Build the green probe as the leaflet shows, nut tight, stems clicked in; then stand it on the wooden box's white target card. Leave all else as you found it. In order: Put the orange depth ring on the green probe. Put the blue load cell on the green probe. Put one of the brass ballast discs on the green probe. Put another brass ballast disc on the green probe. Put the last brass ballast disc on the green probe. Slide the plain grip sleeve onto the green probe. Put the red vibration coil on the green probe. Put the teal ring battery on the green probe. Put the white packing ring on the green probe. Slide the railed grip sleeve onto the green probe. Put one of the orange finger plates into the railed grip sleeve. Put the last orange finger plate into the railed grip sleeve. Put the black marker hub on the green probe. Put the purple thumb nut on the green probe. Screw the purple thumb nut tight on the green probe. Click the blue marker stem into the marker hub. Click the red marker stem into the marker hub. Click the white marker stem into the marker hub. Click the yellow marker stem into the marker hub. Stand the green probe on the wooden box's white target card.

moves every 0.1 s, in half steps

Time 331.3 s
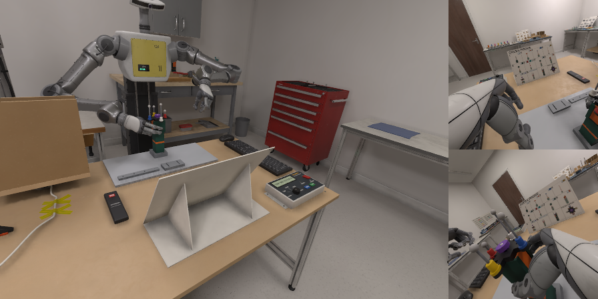C525 R425601511574538555560500420058t513514634i526587635m507588635r489543571e290579536 L473580537468591476440500580020t515475622i517424624m507453580r489457571e520539647

Rt501505500i500496500m500497500
Rt501506500i500495500m500495500
Rt501506500i500495500
Rt501504500i500495500m500495500
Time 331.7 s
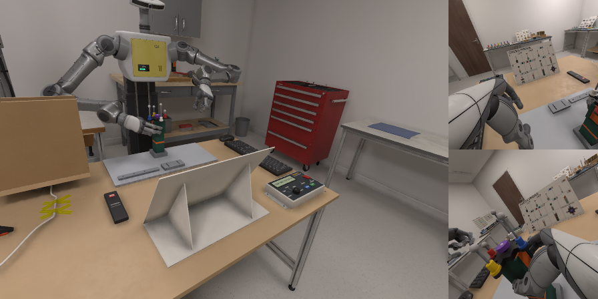C525 R425600511574538555560500420047t513519634i526582635m507583635r489543571e290579536 L474581537468591476440500580020t515475622i517424624m507453580r489457571e520539647

Rt501503500i500496500m500495500
Rt501503500i500496500m500495500
Rt500499500i500496500m500495500
Rt500506499i499498500m500497499
R500498503t502524494i498490498m500490496r500500497
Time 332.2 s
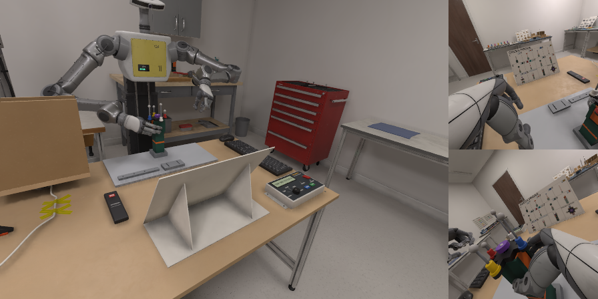C525 R425600511574538555560500420042t513520634i526578635m507578635r489543571e290579536 L474581537468591476440500580020t515475622i517424624m507453580r489457571e520539647

Rt504540487i498483496m499483494
R500492503t505544484i498480495m499480493r500500497
R501480502t505543484i498478494m499478492r500500497
R501470502t505543484i498477494r500500497
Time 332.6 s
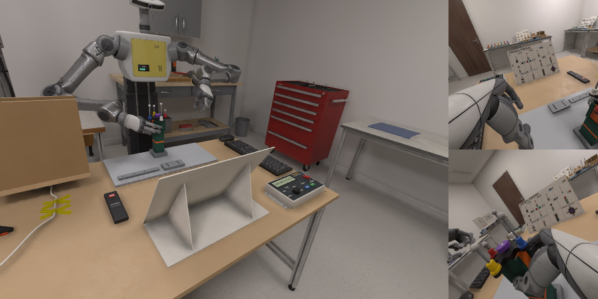C525 R425600511574538555560500420039t514523634i525578635m506578635r489544568e290579536 L474581537468591476440500580020t515475622i517424624m507453580r489457571e520539647

R500464503t505543483r500500497
R496458501t505544483r500501497
R490446498t505544483i498479494r500501497
R486432493t505544483r500501497
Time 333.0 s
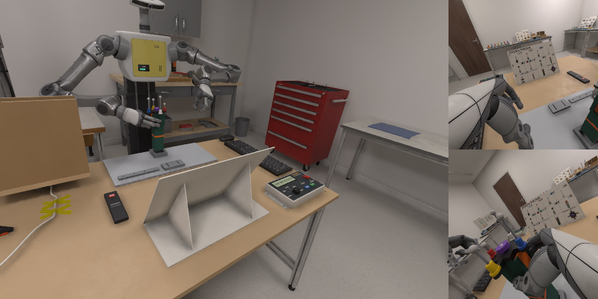C525 R424590511574538555560500420039t514523634i526577635m507577635r489545563e289577535 L474580537468591476440500580020t515475622i517424624m507453580r489457571e520539647

R481416490t505544483r500501497
R477404488t505544483
R473400486t504544483r500501499
R470400486t504544483r500501499
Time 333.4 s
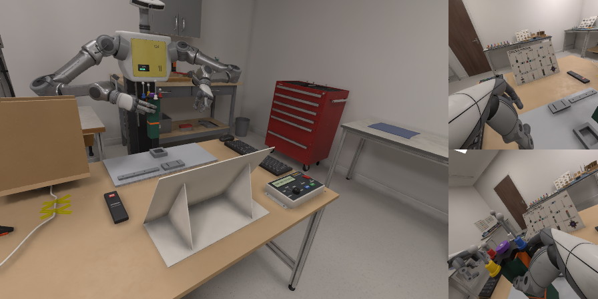C525 R419572508575538555559500420038t514523634i526577635m507577635r489546561e284569530 L473581537468591476440500580020t515475622i517424624m507453580r489457571e520539647

R465402483t504544483
R458406478t504544483
R451410473t504544482
R446416470t504544482
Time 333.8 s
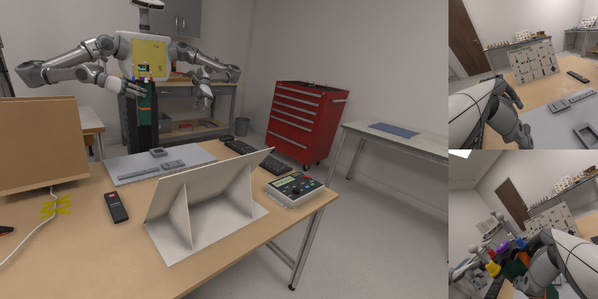C525 R411553503575538555559500420038t514523634i526577635m507578635r489546560e276551525 L473581537468591476440500580020t515475622i517424624m507453580r489457571e520539647

R438422466t504544483
R432428463t504544483i497478493
R430430460t504544483
R430430460t504544483
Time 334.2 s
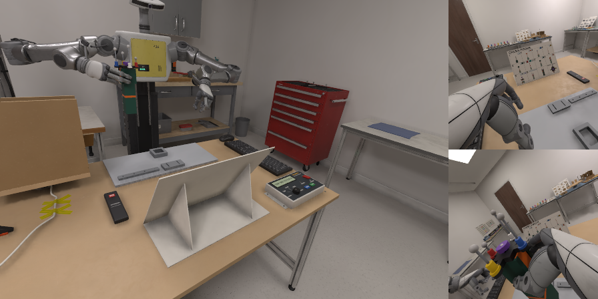C525 R397539494575537555559500419038t514523634i525577635m507577635r489546560e265529526 L473580537468591476440500580020t515475622i517424624m507453580r489457571e520539647

R428432458t504544483
R426438458t504544483
R423444458t504544483
R420452455t504544483
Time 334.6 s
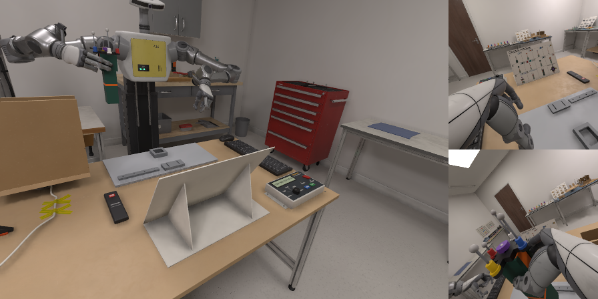C525 R382527485575538555559500419038t514523634i525577635m507577635r489546560e260527531 L473581537468591476440500580020t515475622i517424624m507453580r489457571e520539647

R419460453t504544483
R416468453t504544483
R416474453500500500500t504544482
R415482451t504544482
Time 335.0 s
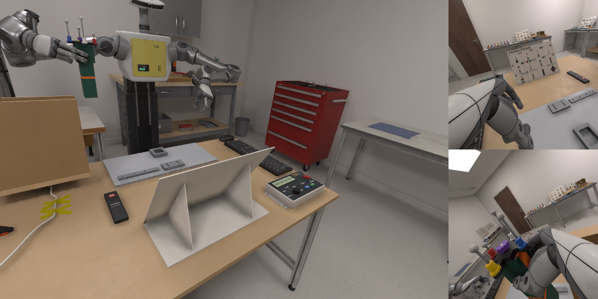C525 R365521475575537554559499419038t514523634i525577635m507577635r489546560e259531533 L473581537468591476440500580020t515475622i517424624m507453580r489457571e520539647

R415490451t504544483
R416496453t503544483
R416502453t503544483e508500491
R416502453t503544482
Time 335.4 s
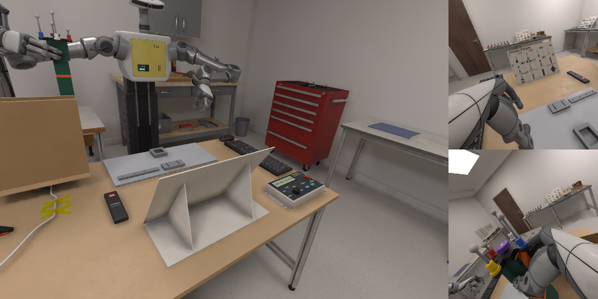C525 R348521465575537555559499419038t514523634i525577635m507577635r489546560e259533533 L473580537468592476440500580020t515475622i517424624m507453580r489457571e520539647

R416502453t503544482
R421506456t503544483
R430516460t503544483
R447526471t503544483
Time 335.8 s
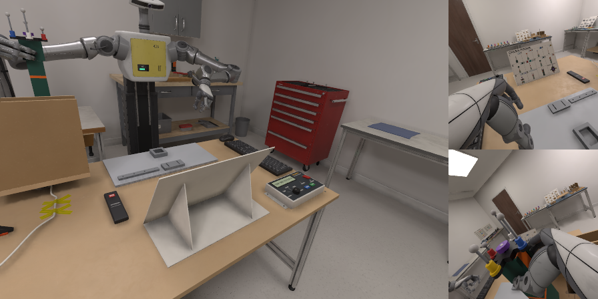C525 R333523455575537555559499419038t514523634i525577635m507577635r489546560e261532530 L473581537468592476440500580020t515475622i517424624m507453580r489457571e520539648

R470536486t503544483
R489532496t503544483
R497516503t503544483
R501502504t503544483
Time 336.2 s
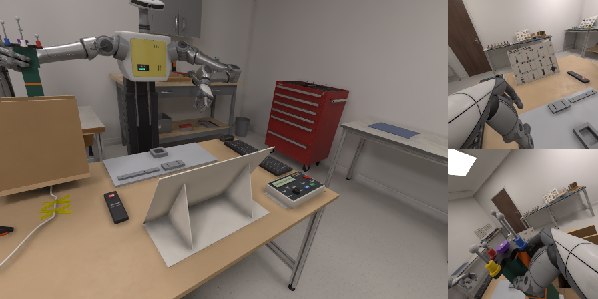C525 R330528454575537555559499419038t514523634i525577635m507577635r489546560e263534530 L473581537468592476440500580020t515475622i517424624m507453580r489457571e520539648

Rt503544483
Rt503544483
Rt502544483
Rt502544483
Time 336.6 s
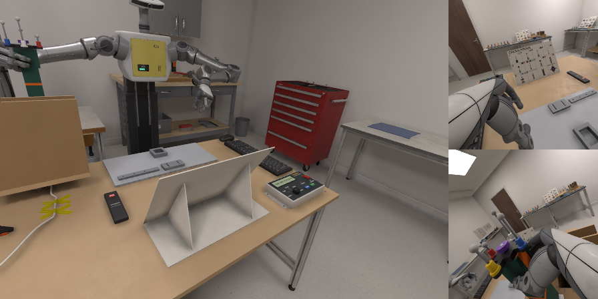C525 R330528454575538555559500419038t514523634i525577635m507577635r489546560e263535530 L473581537468592476440500580020t515475622i517424624m507453580r489457571e520539648

Rt502544483
R501496504t502544483
R501502504t502544483
R501506502t502544483
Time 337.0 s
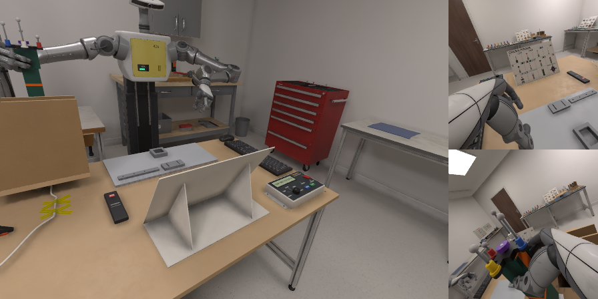C525 R330529454575538555559500419038t514523634i525577635m507577635r489546560e263535530 L473581537468592476440500580020t515475622i517424624m507453580r489457571e520539648

R501508502t502544483
R501506502500498500500t502544483
R500504503t502544483
R500502503t502544483
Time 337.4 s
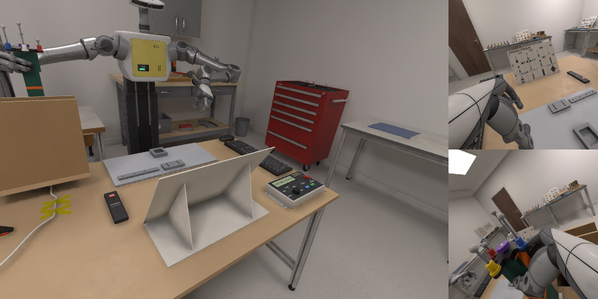C525 R330532453574537556560500420038t514523634i525577635m507577635r489546560e264536529 L473581537468592476440500580020t515475622i517424624m507453580r489457571e520539648

R501502504t502544483
R501502504t502544483
R500502506t502544483
R498500504t501544483
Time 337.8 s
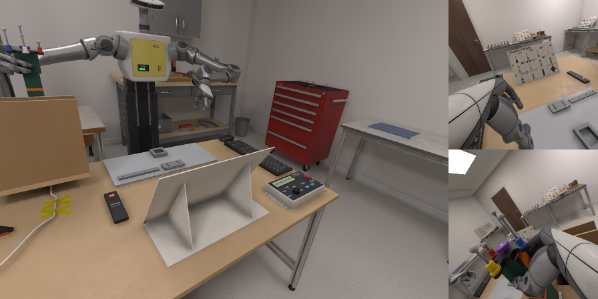C525 R331533453574537556560500420038t514523634i525577635m507577635r489546560e264537529 L473581537468592476440500580020t515475622i517424624m507453580r489457571e520539648

R500498503t501544483
Rt501544483
Rt501544483m499479493
Rt501544483
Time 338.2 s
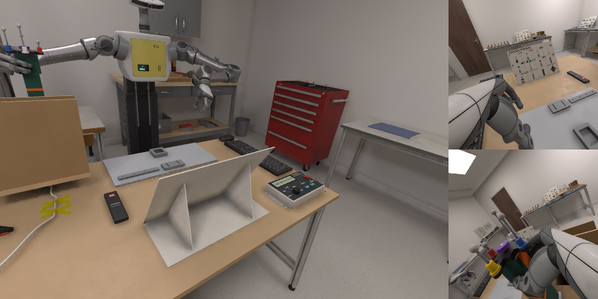C525 R330533453574537556560500420038t514523634i525577635m506577635r489546560e264537529 L473581537468592476440500580020t515475622i517424624m507453580r489457571e520539648

Rt501544483
R501500504t501544483m500479492
R501502504t501544483
Rt501544483
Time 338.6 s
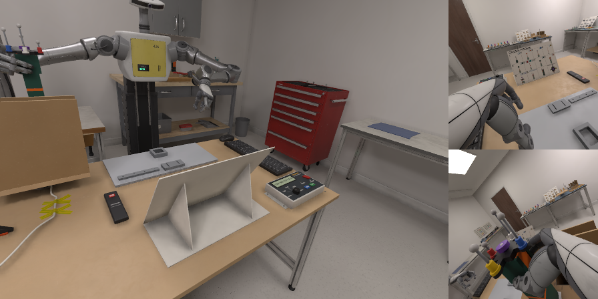C525 R331533453574537555560500420038t514523634i525577635m507577635r489546560e264537529 L473580537468592476440500580020t515475622i517424624m507453580r489457571e520539647

Rt501544483
Rt501543483
Rt501543483
R500496503t501543483i498479494
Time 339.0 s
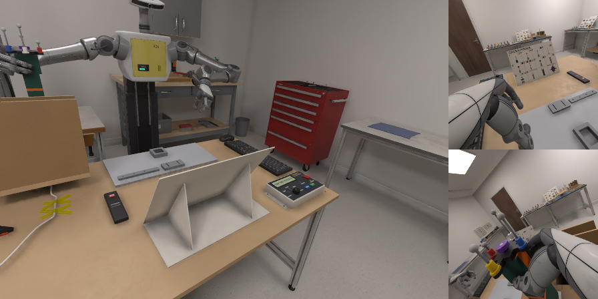C525 R331533453574537556560500420038t514523634i526577635m507577635r489546560e264537529 L473581537468592476440500580020t515475622i517424624m507453580r489457571e520539647

Rt501544483
Rt501544483
Rt501544483
R501494504t501544483
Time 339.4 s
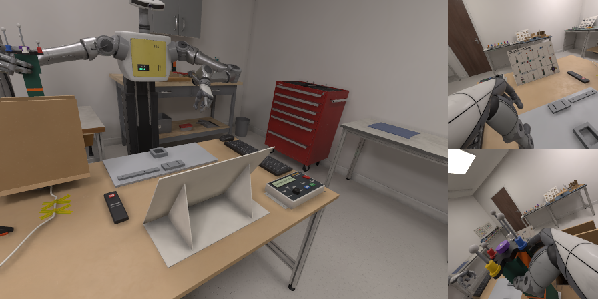C525 R330533453574537556560500420038t514523634i526577635m507578635r489546560e264537529 L473580537468592476440500580020t515475622i517424624m507453580r489457571e520539647

Rt501543483
R500496503t501543483
Rt501544483
R501494504t501544483
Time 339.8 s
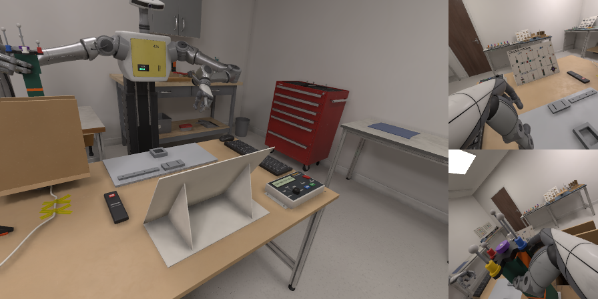C525 R330533453574537556560500420038t514523634i526577635m507578635r489546560e264537529 L473580537468592476440500580020t515475622i517424624m507453580r489457571e520539647

Rt501544483
Rt501544483
Rt501544483
R501498504t500539486i498481494m499481493
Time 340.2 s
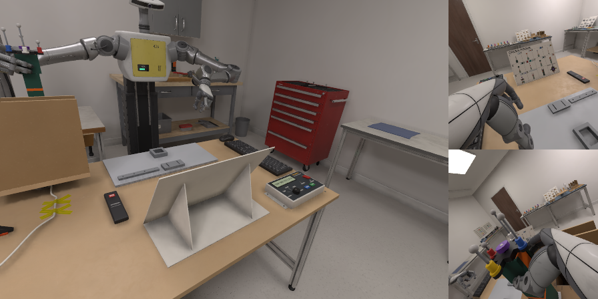C525 R331533453574537556560500420038t514523634i526577635m507577635r489546560e264537529 L473581537468592476440500580020t515475622i517424624m507453580r489457571e520539648

Rt499519496i499491498m499491498
R500500506t500499500i499500500m500499500
R500502506i500501500m500501500
Ri500501500
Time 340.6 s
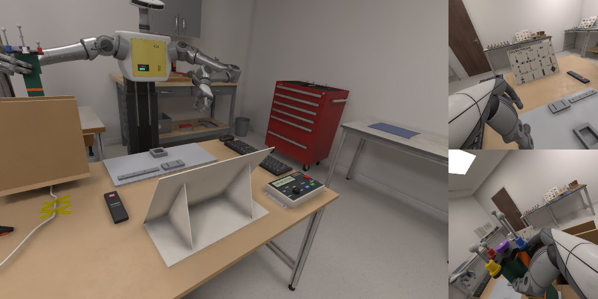C525 R330533453574537555560500420043t514520634i526579635m507579636r489546560e264537529 L473580537468591476440500580020t515475622i517424624m507453580r489457571e520539647

Rt500501500i500501500m500501500
Rt500499500i500501500m500501500
Rt499495500i500505500m500505500r500499502
Rt499492499i500509500m500509499r500499505
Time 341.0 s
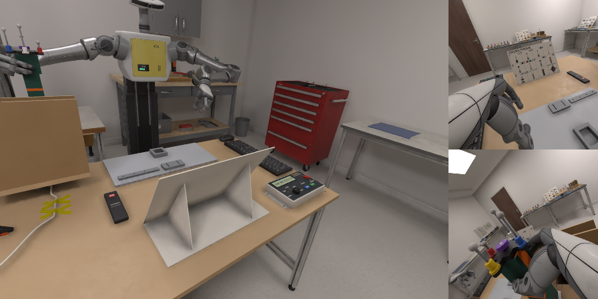C525 R330534453574537556560500420049t513517634i526583635m508583636r489546561e264538529 L473581537468592476440500580020t515475622i517424624m507453580r489457571e520539647

Rt499491500i500510500m499510500r500499507
Rt499492500i500510500m499510500r500499506
Rr500499505
Ri500503500m500503500r500499504
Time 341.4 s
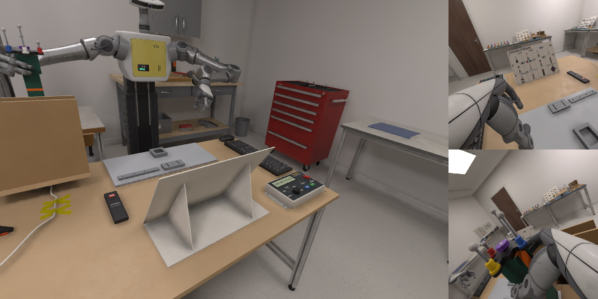C525 R330534453574537556560500420069t512508634i526594636m507594636r489544569e264538529 L473580537468592476440500580020t515475622i517424624m507453580r489457571e520539647

Rr500499503
hold
hold
hold
R500496503
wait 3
R500496503
hold
hold
R501496504
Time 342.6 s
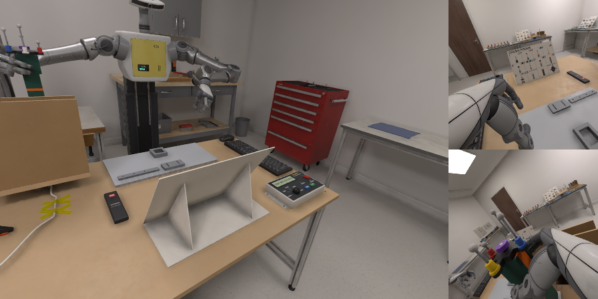C525 R330533453574537556560500420070t512508634i526594636m507594636r489543571e264537529 L473580537468592476440500580020t515475622i517424624m507453580r489457571e520539647

R496494501
R489490496
R482488491
R481488490
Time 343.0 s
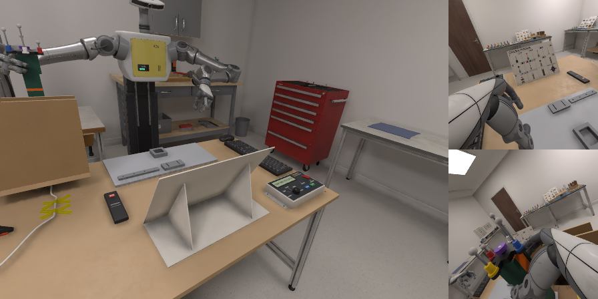C525 R328532451574537556560500420070t512508634i526594636m507594636r489543571e265536528 L473580537468592476440500580020t515475622i517424624m507453580r489457571e520539647

R483488489
R483488489
R478484487
R473482483
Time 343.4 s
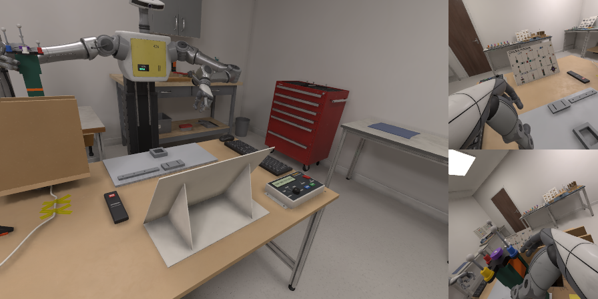C525 R323530448574537556560500420070t512508634i526594636m507594636r489543571e267534525 L473580537468592476440500580020t515475622i517424624m507453580r489457571e520539647

R460480474
R448482463
R444488461
R450498466
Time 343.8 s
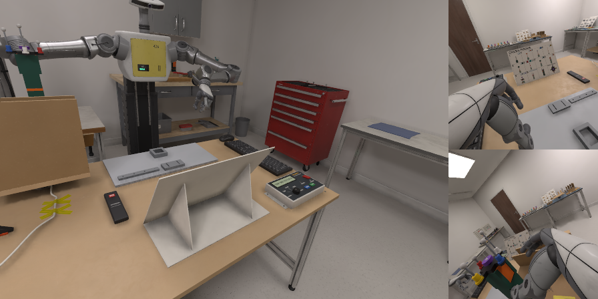C525 R313527440575537555560500420070t512508634i526594636m507594636r489543571e274526518 L473581537468592476440500580020t515475622i517424624m507453580r489457571e520539647

R468504480501500502500
hold
hold
R501496507
